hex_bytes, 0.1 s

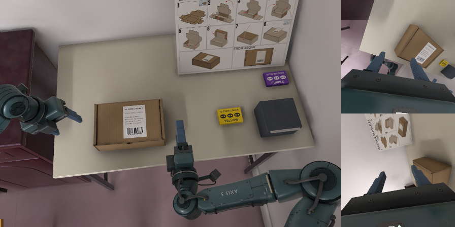R 17 748 254, -9 20 98, 0 98 -20, 70. L -313 749 277, 25 96 8, 88 -26 40, 69. Base. Camera 1709, -1 92 38, 100 1 0

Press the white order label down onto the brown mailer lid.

done
